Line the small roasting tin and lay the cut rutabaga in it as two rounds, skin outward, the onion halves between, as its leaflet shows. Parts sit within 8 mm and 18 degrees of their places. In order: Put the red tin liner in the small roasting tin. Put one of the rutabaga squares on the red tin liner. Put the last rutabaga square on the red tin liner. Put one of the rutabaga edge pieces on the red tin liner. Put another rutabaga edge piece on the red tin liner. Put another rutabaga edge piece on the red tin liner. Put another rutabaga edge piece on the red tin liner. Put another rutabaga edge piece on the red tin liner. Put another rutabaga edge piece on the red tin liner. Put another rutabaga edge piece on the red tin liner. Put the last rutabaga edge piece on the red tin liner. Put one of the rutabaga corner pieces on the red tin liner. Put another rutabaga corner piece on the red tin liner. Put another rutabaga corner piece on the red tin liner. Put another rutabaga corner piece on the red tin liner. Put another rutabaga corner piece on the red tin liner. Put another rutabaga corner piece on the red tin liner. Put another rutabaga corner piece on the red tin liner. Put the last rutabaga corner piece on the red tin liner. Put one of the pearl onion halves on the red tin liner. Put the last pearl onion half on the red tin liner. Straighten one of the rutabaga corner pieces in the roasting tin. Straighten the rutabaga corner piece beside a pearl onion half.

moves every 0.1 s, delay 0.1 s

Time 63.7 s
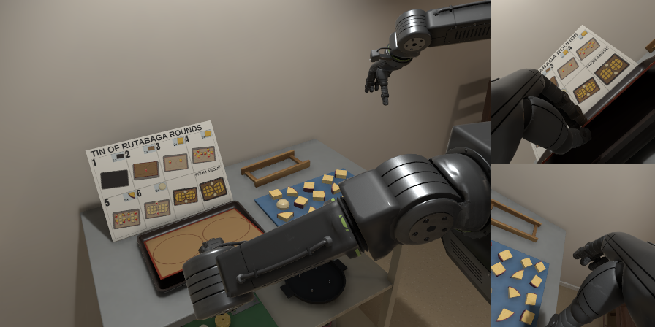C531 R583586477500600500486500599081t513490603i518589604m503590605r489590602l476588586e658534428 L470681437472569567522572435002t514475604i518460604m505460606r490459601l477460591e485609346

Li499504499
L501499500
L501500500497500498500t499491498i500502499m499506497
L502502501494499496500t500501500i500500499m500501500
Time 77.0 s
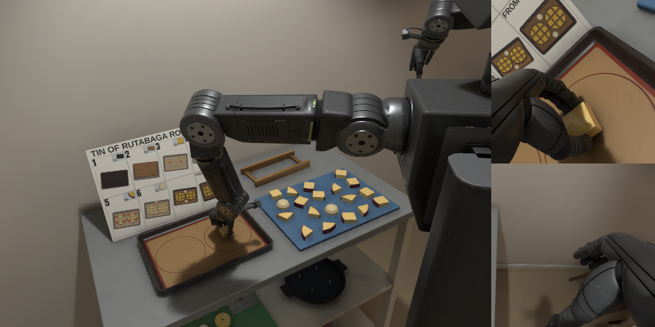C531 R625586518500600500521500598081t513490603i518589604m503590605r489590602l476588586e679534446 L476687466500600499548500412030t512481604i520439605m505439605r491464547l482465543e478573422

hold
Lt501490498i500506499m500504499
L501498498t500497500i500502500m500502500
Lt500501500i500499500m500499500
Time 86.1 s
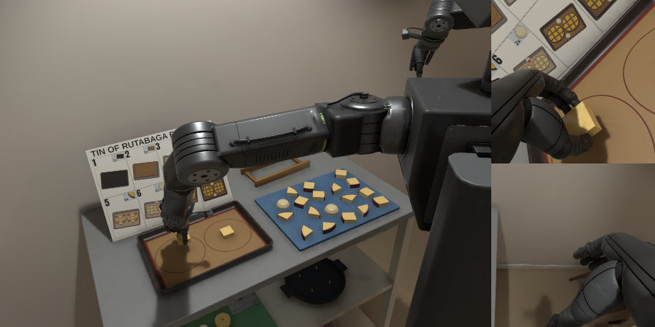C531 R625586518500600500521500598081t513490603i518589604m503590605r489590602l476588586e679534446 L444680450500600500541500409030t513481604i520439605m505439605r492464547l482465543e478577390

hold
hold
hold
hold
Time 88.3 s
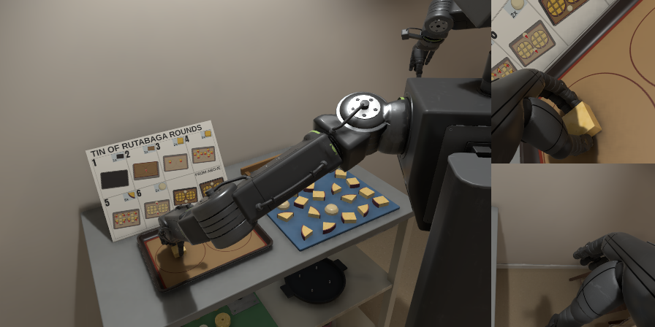C531 R625586518500600500521500598081t513490603i518589604m503590605r489590602l476588586e679534446 L441688447500600500546500411030t512481604i520439605m506439605r492464547l482465543e487601377

hold
hold
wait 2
Lt502488498i499506499
L501498499t501495499i500503499m500502499
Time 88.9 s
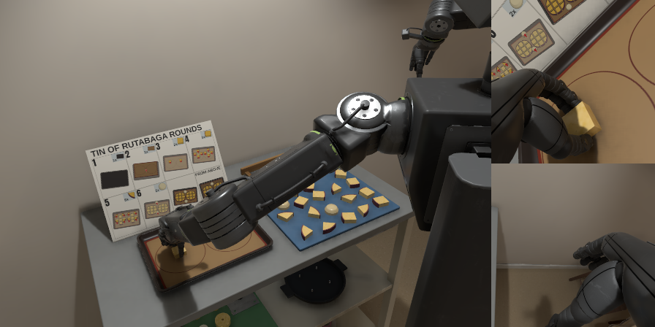C531 R625586518500600500521500598081t513490603i518589604m503590605r489590602l476588586e679534446 L442688447500600500546500411030t512481604i520439605m506439605r492464547l482465543e487601377

Lt500501500i500499500m500499500
L501497499i500499500
L501492499t500501500i500498500m500498500
L501487499t500502500i500498500m500498500
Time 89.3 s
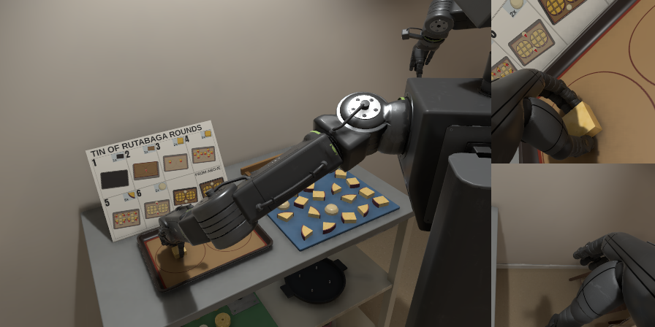C531 R625586518500600500521500598081t513490603i518589604m503590605r489590602l476588586e679534446 L441688447500600500546500411033t513483604i520438605m506437605r492464547l482465543e487601377

L501482499t500504500i500496500m500496500
L503479501500501500500
L512476507500504500500m500498500r500500501l500500501
L522475514500507500500r500501505l500502505
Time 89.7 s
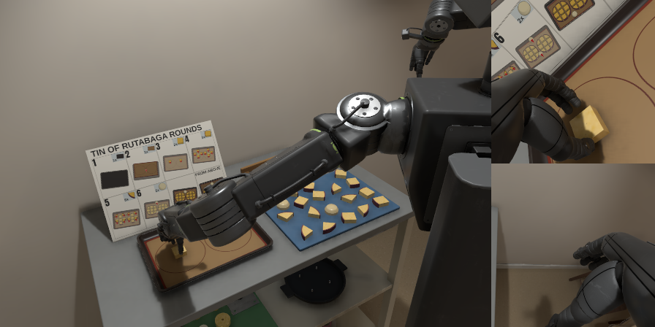C531 R625586518500600500521500598081t513490603i518589604m503590605r489590602l476588586e679534446 L442683447500600500546500411040t512486604i520434605m506434605r492464547l482465543e487598376

L531479519500513500500l500501504
L536486522501519500500r500501503l500501502
L538490524501523500500r500500502l501501502e495494508
L539493525500524499500l501501502e495498511
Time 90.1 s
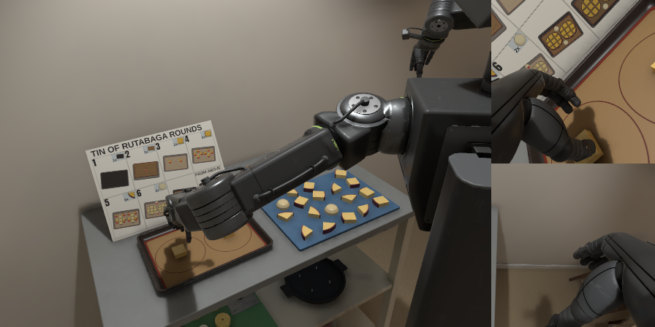C531 R625586518500600500521500598081t513490603i518589604m503590605r489590602l476588586e679534446 L448677452499600499538500407042t512487604i520433605m506433605r492465552l482467547e485593375

L540494526500524499500r500500502
L541495526500525499500l500500501
L542495526500525500500r500500502l500500501
L543496527500525500500
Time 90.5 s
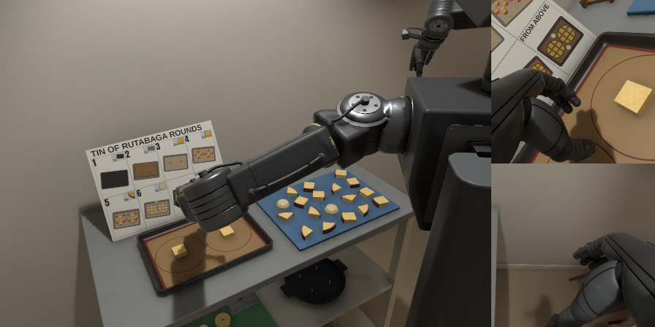C531 R625586518500600500521500598081t513490603i518589604m503590605r489590602l476588586e679534446 L462675461499600500508500400042t512487604i520433605m506433605r492466554l482468549e484592378

L543496528500524499500
L544496529501524499500r500501501
L544497528501524499500
L544497528501524500500
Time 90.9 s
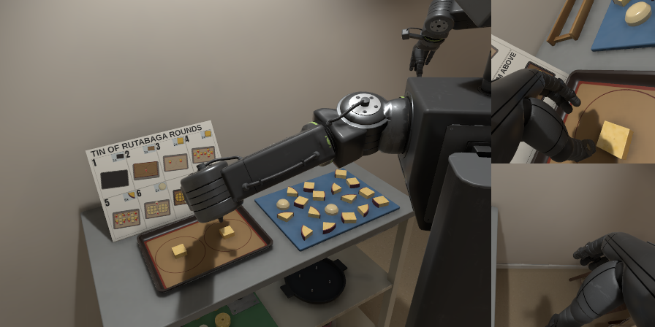C531 R625586518500600500521500598081t513490603i518589604m503590605r489590602l476588586e679534446 L474674470499600500483499401042t512487604i520433605m506433605r492466555l482468550e481593386

L543496528500525500500e488482546
L543497528500524500500e486466561
L543499527500524500500e489459571
L544501528500523499500e497467572
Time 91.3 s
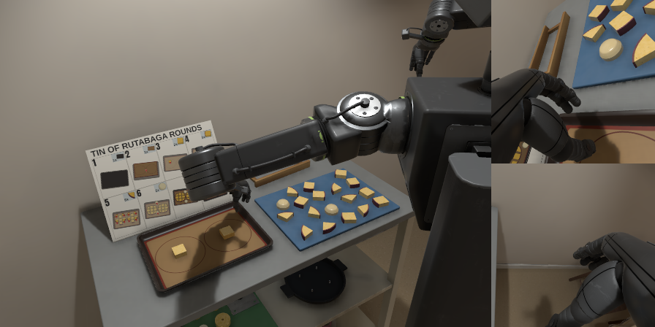C531 R625586518500600500521500598081t513490603i518589604m503590605r489590602l476588586e679534446 L490673481499600500453500412042t512487604i520433605m506433605r492467556l482468550e478589399

L545501528500524499500e504476569
L545499528500524500500
L545499528500524500500
Re499501501 L544499528500524500500e518494558
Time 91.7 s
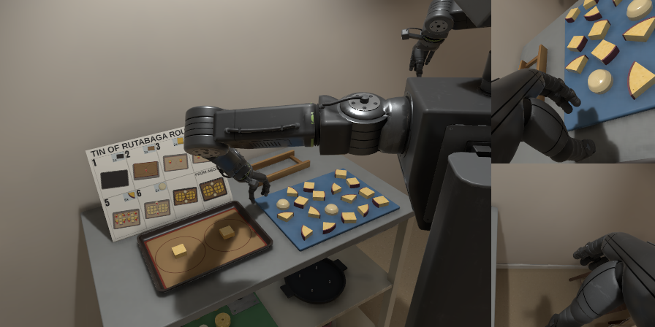C531 R625586518500600500521500598081t513490603i518589604m503590605r489590602l476588586e679534446 L504674490500600500431500427042t512487604i520433605m506433605r492467556l482468550e478579422

L545500528500524500500e521501552
L546500528500525499500e522508545
L546501528500525499500e524512542
L545501527500524499500e526515540
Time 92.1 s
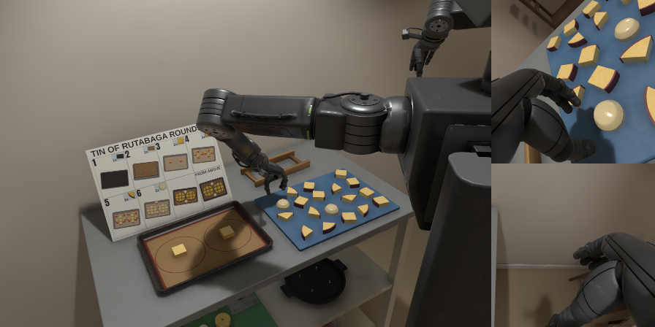C531 R625586518500600500521500598081t513490603i518589604m503590605r489590602l476588586e679534446 L517674499500600500416499446042t512487604i520433605m506433605r492467556l482468550e484578440

L545503527501524500500e529518539
L545503528501524500500e532524538
L545504528501524500500e536525537
L544504527500523500500
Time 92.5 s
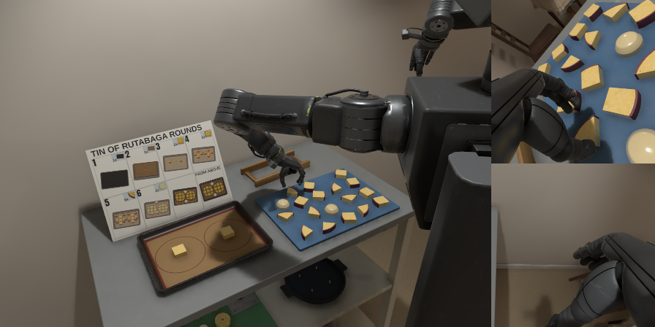C531 R625586518500600500521500598081t513490603i518589604m503590605r489590602l476588586e679534446 L533675510500600500403500476042t512487604i520433605m506433605r492467556l482468550e493583453

L538504523500521500500
L532503519500517500500e535519524
L521501512501511500500
hold
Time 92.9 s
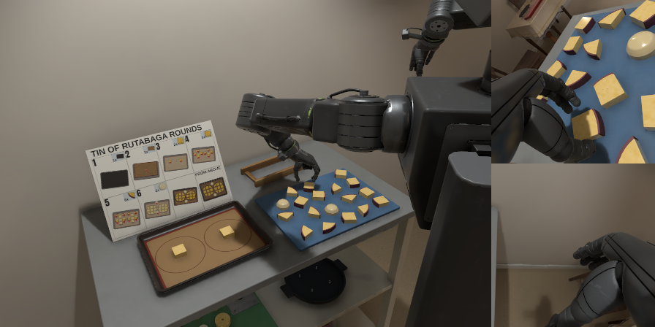C531 R625586518500600500521500598081t513490603i518589604m503590605r489590602l476588586e679534446 L546677519501600499400501500042t512487604i520433605m506433605r492467556l482468550e505590464

hold
hold
hold
hold
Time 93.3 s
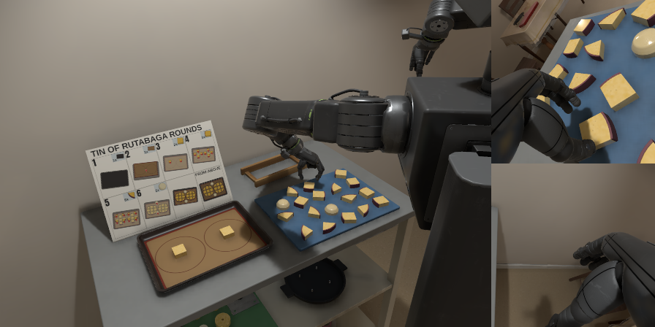C531 R625586518500600500521500598081t513490603i518589604m503590605r489590602l476588586e679534446 L549677520501600500400501505042t512487604i520433605m506433605r492467556l482468550e508592465

L501510499500500501500t500503500i499497500m499497500
L501521498
L501527498500499501500t500503500
L500524498500499501500m500499500
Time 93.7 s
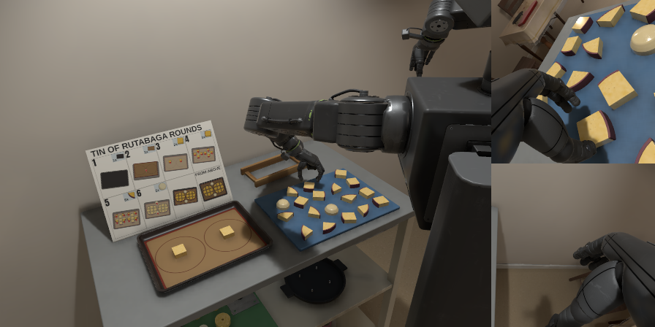C531 R625586518500600500521500598081t513490603i518589604m503590605r489590602l476588586e679534446 L549679520500600500400500505044t512489604i520432606m505432605r492467556l482468550e509594466

L500515498
L500507498
hold
hold
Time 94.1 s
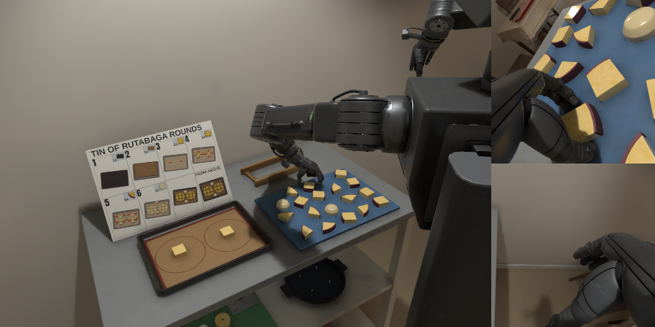C531 R625586518500600500521500598081t513490603i518589604m503590605r489590602l476588586e679534446 L549686520500600500400500504048t512491604i519430605m505430605r492467556l482468550e512599466

L501499499
hold
Lt500494500i500505500m500506500
Lt500488500i500511500m500511500
Li500512500m500511500
Lt500495499i500502499m500502499r500500499
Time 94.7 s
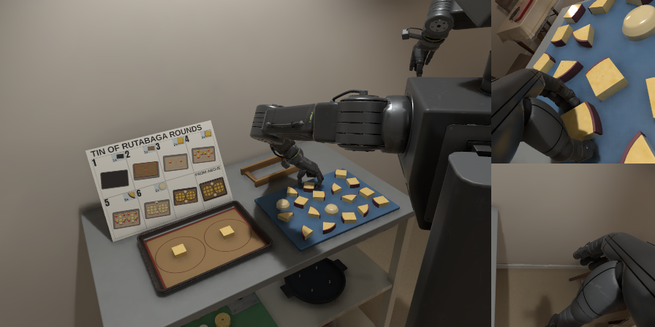C531 R625586518500600500521500598081t513490603i518589604m503590605r489590602l476588586e679534446 L549687520499600500400499504038t512486605i520435606m505435605r492467556l482468550e512599466

Lt501491498i500500499m500503498r500500498l500499499
Lt501485497i500503499m500505498r500500497l501500498
Lt501487497m500507498
Lt500487497i499507499m500510498r500500497l501500498
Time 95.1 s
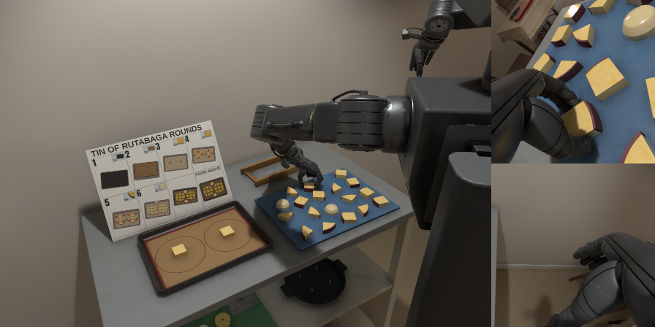C531 R625586518500600500521500598081t513490603i518589604m503590605r489590602l476588586e679534446 L549687520499600500400499504032t513482604i520438605m505436605r492467554l482467549e512599466

L501495498t500487497i499508498l500500498
L501488498r500500498
L500482498i500507499r500500498l500500498
L499479498
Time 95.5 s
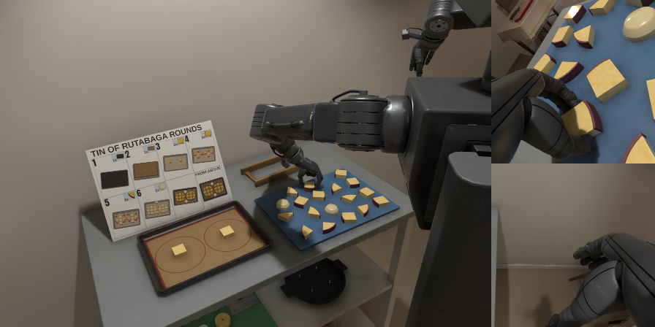C531 R625586518500600500521500598081t513490603i518589604m503590605r489590602l476588586e679534446 L549686520499600500400499504031t513482604i520439605m505437605r492467552l483467546e512598466

L493479494500498500500t500486497r500500498l500499498
L483480486500493500500
L473482480500487500500
L469486476500481499500i499506499r499499499l500499499
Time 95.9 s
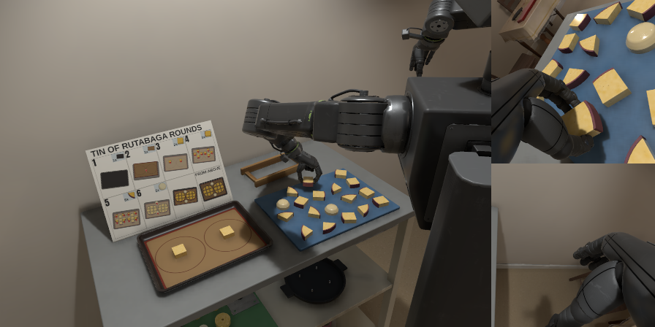C531 R625586518500600500521500598081t513490603i518589604m503590605r489590602l476588586e679534446 L547679519499600500400499502031t513482604i520439605m505438605r492467549l482466544e506593463

L468490475500477499500
L468493475500475499500
L467494476500475499500
L467495475500475500500r500499499l500499499
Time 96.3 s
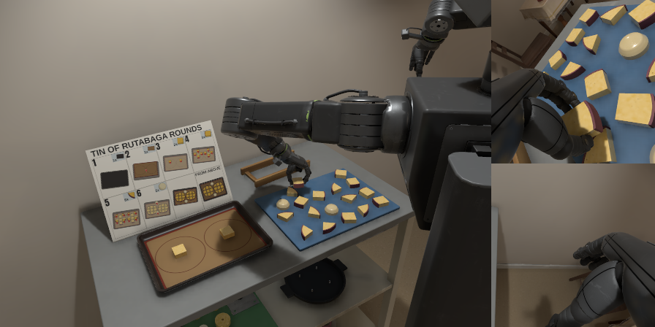C531 R625586518500600500521500598081t513490603i518589604m503590605r489590602l476588586e679534446 L536676511500600500402500478031t513482604i520439605m505438605r491466548l482466543e493588452

L466495474500475500500
L465496473500475500500
L463496473500475499500
L462497473500475499500
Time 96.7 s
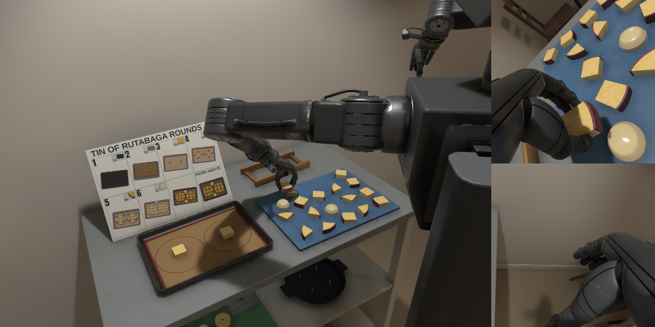C531 R625586518500600500521500598081t513490603i518589604m503590605r489590602l476588586e679534446 L526674504499600500411500454031t513482604i520439605m505438605r491465547l482465543e485583440

L462497472500475500500
L463498472500475500500
L463498472500475500500
L463498472500475500500
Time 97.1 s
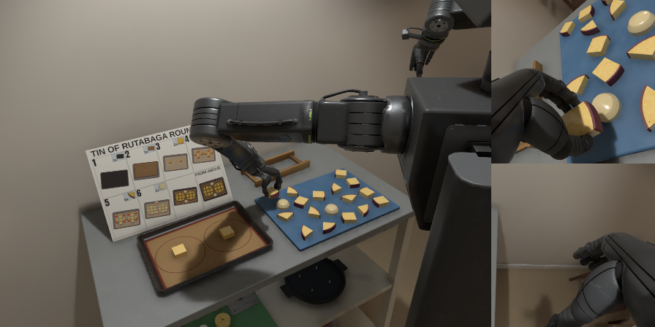C531 R625586518500600500521500598081t513490603i518589604m503590605r489590602l476588586e679534446 L512674495500600500430500428031t513482604i520439605m505438605r491465547l482465543e479578428

L462498472500475500500
L462499472500475500500
L462500472500475500500
L463500472500475500500
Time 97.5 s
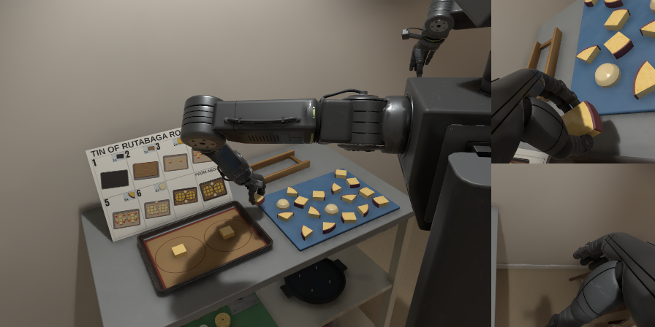C531 R625586518500600500521500598081t513490603i518589604m503590605r489590602l476588586e679534446 L499673486500600500454500411031t513482604i520439605m505438605r491465547l482465543e477574418

L462500472499475500500
L462500472500475500500
L462501472500475501500e500489487
L463502472500475501500
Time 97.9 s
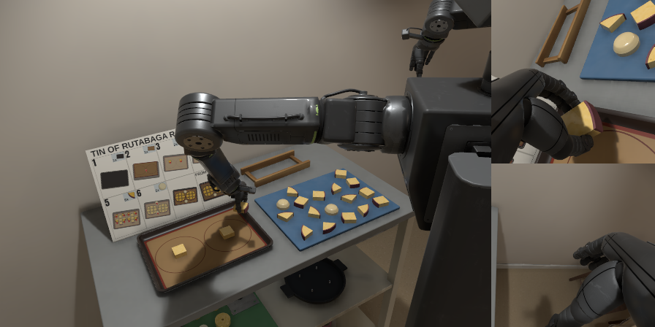C531 R625586518500600500521500598081t513490603i518589604m503590605r489590602l476588586e679534446 L488674478500600500477500403031t513482604i520439605m505438605r491465547l482465543e476570410

L463503472500475500500
L462504473500475500500
L462506472500474500500
L462509472500475501500
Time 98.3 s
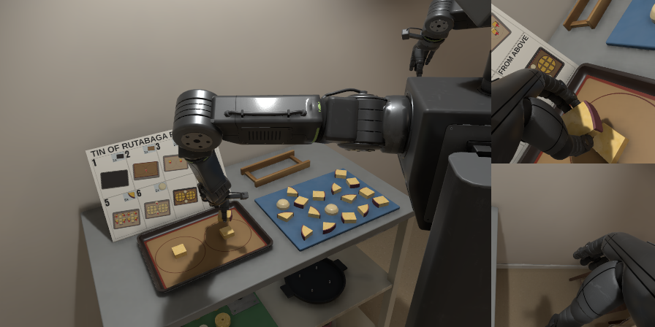C531 R625586518500600500521500598081t513490603i518589604m503590605r489590602l476588586e679534446 L474675468501600500510500400031t513482604i520439605m505438605r491465547l482465543e476567406

L462510472500475501500e500501506
L462511472500475501500e500502512
L465511474500477500500e500502513
L470510478500480500500e500504512
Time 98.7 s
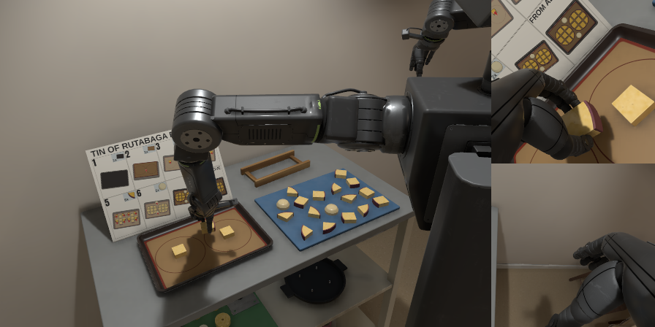C531 R625586518500600500521500598081t513490603i518589604m503590605r489590602l476588586e679534446 L461678459500600500538500407031t513482604i520439605m505438605r491465547l482465543e476567406

L479507484500485500500e500504510
L488504489e500503507
L496501495
hold
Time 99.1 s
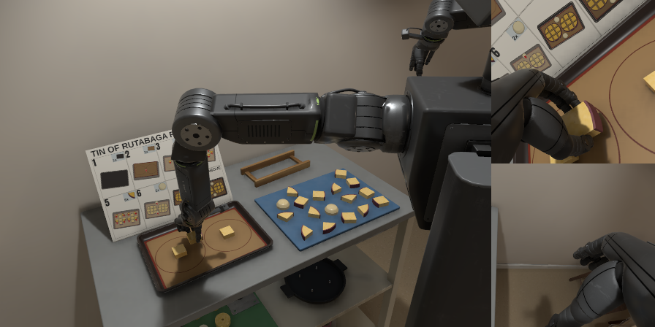C531 R625586518500600500521500598081t513490603i518589604m503590605r489590602l476588586e679534446 L453681453501600500555500416031t513482604i520439605m505438605r491465547l482465543e476568409

hold
L501499499500500501500
hold
hold
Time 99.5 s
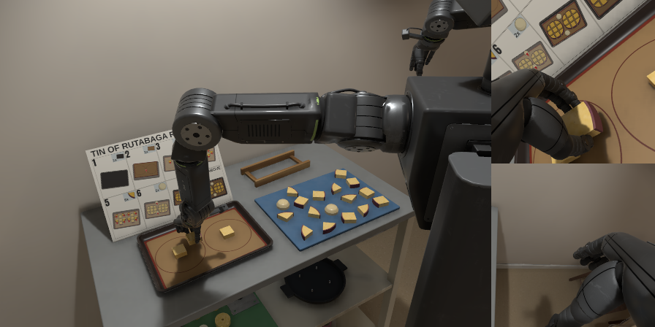C531 R625586518500600500521500598081t513490603i518589604m503590605r489590602l476588586e679534446 L453681453500600500555500417031t513482604i520439605m505438605r491465547l482465543e476568410

hold
L501506499500499500500
L500514499
L500519499
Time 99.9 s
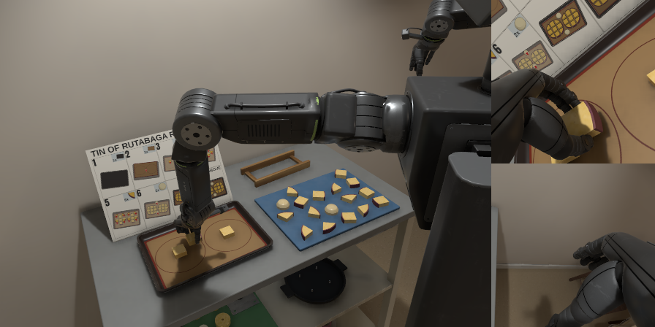C531 R625586518500600500521500598081t513490603i518589604m503590605r489590602l476588586e679534446 L453682453500600500556500417031t513482604i520439605m505438605r491465547l482465543e476568410

Re499501500 L500519499e502515521
L501513499
hold
hold
